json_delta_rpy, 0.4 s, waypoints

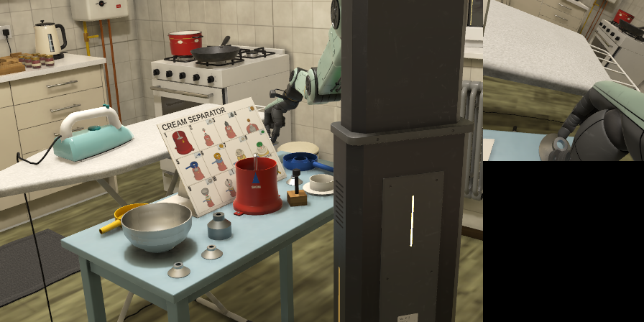R 865 11 99, -3 19 -98, 98 18 0, 9, tips 20 36 149, 21 76 150, 8 53 80, -14 50 72. Base. Camera -1189 544 723, 93 -19 -32, -22 -98 -5

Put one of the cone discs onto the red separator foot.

{"arm": {"position": {"x": -0.9, "y": -0.2, "z": 67.0}, "grip": 0.00, "thumb": {"thumb_x": 0.0, "thumb_y": 4.0, "thumb_z": -1.0}, "index": {"index_x": 0.3, "index_y": -4.5, "index_z": -1.0}, "middle": {"middle_x": -0.1, "middle_y": -0.7, "middle_z": 0.7}, "ring": {"ring_x": 0.0, "ring_y": 0.0, "ring_z": 0.1}}, "base": {"forward": 0.1, "left": 0.0, "turn_left": 0.0}}
